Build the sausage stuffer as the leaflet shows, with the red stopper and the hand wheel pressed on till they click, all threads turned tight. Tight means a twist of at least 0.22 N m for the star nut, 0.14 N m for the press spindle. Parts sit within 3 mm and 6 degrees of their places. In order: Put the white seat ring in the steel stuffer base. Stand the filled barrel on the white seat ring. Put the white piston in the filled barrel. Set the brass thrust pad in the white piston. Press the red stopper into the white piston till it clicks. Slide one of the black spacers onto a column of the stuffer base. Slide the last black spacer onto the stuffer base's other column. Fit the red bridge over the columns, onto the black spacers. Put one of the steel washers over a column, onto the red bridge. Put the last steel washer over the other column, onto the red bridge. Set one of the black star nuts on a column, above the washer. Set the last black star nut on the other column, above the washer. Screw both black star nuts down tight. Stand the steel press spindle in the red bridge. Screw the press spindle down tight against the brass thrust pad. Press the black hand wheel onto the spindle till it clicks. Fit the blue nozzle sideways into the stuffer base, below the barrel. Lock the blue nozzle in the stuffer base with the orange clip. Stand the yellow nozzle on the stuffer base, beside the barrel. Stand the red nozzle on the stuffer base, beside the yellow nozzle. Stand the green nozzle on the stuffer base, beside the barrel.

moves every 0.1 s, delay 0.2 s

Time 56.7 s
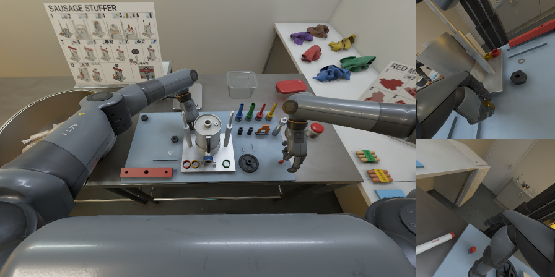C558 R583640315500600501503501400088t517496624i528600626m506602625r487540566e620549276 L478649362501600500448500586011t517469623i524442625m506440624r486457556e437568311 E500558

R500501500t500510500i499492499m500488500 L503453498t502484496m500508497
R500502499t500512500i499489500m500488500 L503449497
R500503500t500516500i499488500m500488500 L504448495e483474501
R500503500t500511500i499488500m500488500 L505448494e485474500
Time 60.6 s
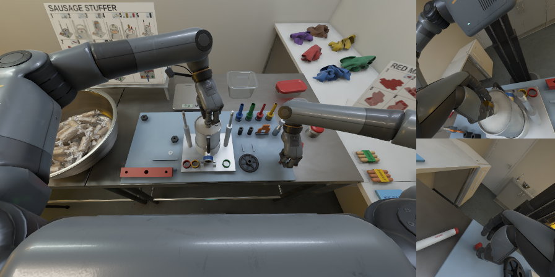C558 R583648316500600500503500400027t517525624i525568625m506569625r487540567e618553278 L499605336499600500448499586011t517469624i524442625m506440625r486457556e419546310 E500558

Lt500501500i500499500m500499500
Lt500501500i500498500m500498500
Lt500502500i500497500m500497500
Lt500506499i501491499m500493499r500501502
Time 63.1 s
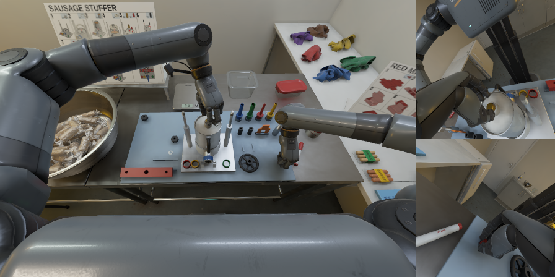C558 R583654316500600501503501400007t517534624i524556625m506559625r487540567e617556279 L499602336499600500448499586029t517476624i526431625m506430624r487460566e418545310 E500558

Rr500500497 L500500500
Rt501512496i500495498r500500497
Rm500493497r500500497
Ri500494498r500500497
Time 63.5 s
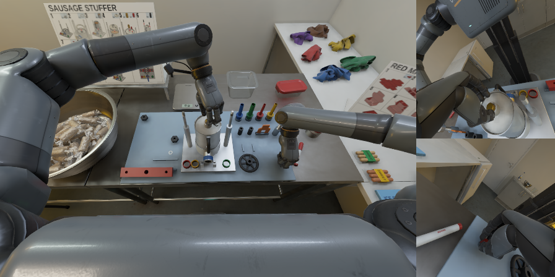C558 R583654316500600501503501400004t517537624i524557625m506559625r487540564e617556279 L499602336499600500448499586029t517476624i526431625m506430624r487460566e419545310 E500558

Rr500500497
R500500500t501513496
R500500501r500501497
Rm500492497
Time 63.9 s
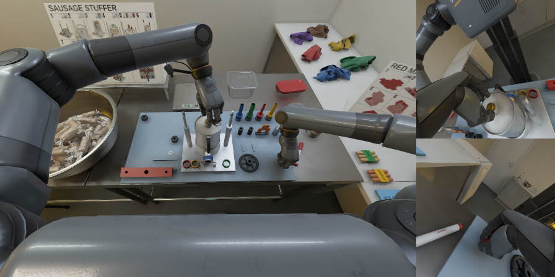C558 R583654316500600501503501400004t517537624i524557624m506559625r487540560e617556279 L499602336499600500448499586029t517476624i526431625m506430624r487460566e419545310 E500558

hold
Rt502514496i499493498r500501499
Rt502514495m500492496
R500496500m500491496r500501499 L497497503500498500500t500506500i501494500m500494500
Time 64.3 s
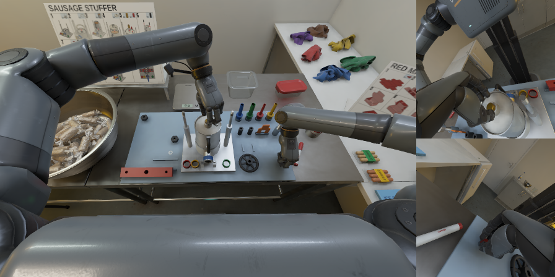C558 R583654317500600501503501400004t517537624i524557625m506559625r487542557e617557279 L499602336499600500448499586029t517476624i526431625m506430624r487460566e419545310 E500558

R499487500t502515495 L491491508500495500500t500511500i501489500m500489500
R492478501 L482486515500491500500
R481473501i499493497 L473483522500487500500m500495500e484489493
R470470502t501516494 L464485525500484500500t500502500e479491490
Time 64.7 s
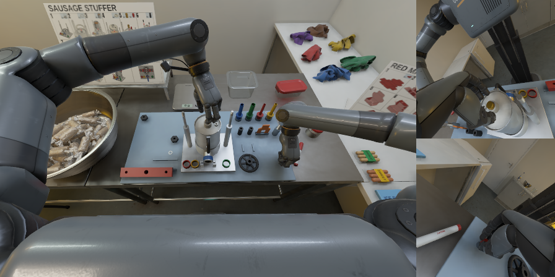C558 R581649317500600501503501400004t517538624i524557625m506559625r486543556e617554279 L495599340499600500442499582047t517485624i526422625m506421624r487460566e415544308 E500558

R464468503 L458490525500483500500e476493487
R460468502 L455498523500483500500e475498485
R459467502 L454503522500483499500e475500483
R459467501 L453507518500482499500e475499482
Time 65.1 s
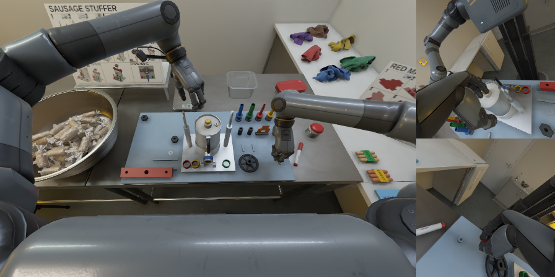C558 R567636318500600501503501400003t517538624i524557624m506559625r486543556e616551282 L479595350499600500424499565050t517487624i527420625m506420624r487460566e406541303 E500558

R459467501 L452509515500482500500
R460468501 L452510511500483500500
R459468500e484492520 L451512507500483500500
R459468499 L452512503501483501500e477497475
